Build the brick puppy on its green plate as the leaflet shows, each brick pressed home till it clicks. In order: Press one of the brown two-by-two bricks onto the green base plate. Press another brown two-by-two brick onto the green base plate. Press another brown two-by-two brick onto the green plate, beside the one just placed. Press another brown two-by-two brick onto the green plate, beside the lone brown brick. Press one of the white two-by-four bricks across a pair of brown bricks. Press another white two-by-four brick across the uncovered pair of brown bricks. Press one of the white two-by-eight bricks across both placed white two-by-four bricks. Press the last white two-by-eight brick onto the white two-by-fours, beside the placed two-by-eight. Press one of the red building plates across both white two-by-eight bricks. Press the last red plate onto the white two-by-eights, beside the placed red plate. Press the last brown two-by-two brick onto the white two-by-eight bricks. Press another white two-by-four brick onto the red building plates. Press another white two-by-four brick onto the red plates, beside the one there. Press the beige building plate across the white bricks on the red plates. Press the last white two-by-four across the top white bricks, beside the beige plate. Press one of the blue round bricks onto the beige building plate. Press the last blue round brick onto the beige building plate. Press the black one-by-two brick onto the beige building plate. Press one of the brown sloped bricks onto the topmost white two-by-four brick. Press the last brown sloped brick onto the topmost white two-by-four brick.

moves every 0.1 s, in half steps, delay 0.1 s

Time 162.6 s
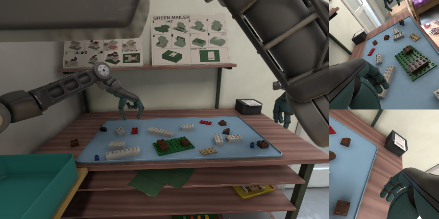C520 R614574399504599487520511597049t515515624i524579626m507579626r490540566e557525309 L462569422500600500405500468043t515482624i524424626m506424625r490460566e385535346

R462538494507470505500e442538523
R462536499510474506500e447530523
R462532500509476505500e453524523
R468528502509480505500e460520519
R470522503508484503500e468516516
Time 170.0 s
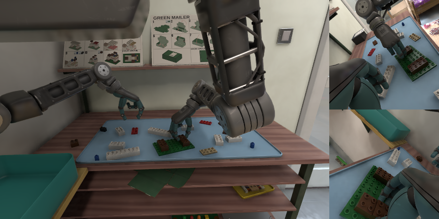C520 R516592413500600500404500470027t515524624i524565626m507566625r490542556e541534337 L462569422500600500405500468043t515482624i524424626m506424625r490460566e385535346

R500512496t503534488i497483494m499484493
R501514493t503535487i497482494m499484493r499501500
R498514492m499483493
R500514491t504535487
R499516489
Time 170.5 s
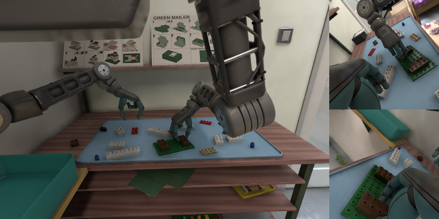C520 R516593413500600500404500470026t514524624i523564625m506565625r489543556e541534337 L462569422500600500405500468043t515482624i524424626m506424625r490460566e385535346

R499518489
R499520489
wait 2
R500508496t502518495i499491497m500491497 L491500495500494500500e490500498
R500500500t499500500i500499500m500499500 L484500494500488500500e479500494
R499498503t500498500i500502500m500502500 L473502495498478501500e464500491
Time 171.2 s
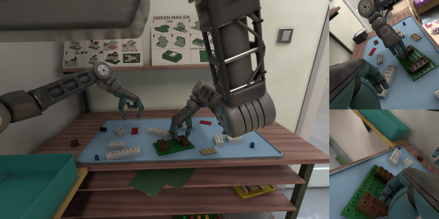C520 R516593413500600500404500470027t514523624i523565625m506565625r489543556e541534337 L460569422500600500407500464043t515482624i524424626m506424625r490460566e383535345

R501496502t500497500i500504500m500504500 L470500497500472500500e457498490
R501486502t500492500i500512500m500510500r500499502 L462500499500466500500e454496482
R500476500t501490500i500514500m500513500r501498506 L456500497500464500500e465500470
R502468499500502500500t501495500i500509500m500509500r501497507 L459500498500466500500
R508466498500506500500r500498506 L466500499500470500500
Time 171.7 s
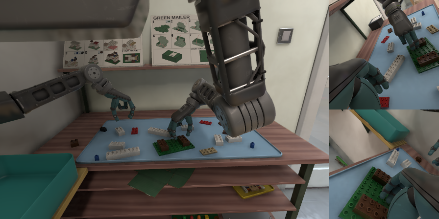C520 R516589413500600500404500471051t515513625i523579626m506579625r490541562e542534337 L451569421500600500420500440043t515482624i524424626m506424625r490460566e374535340

R523470502500520500500t500501500 L473500500500476500500
R539480503500534500500t500501500i500499500r500500502 L478500500500482500500
R554490501500546500500 L486500498500488500500
R562494499500552500500
R567496501500556500500e493506459 L498500501500498500500
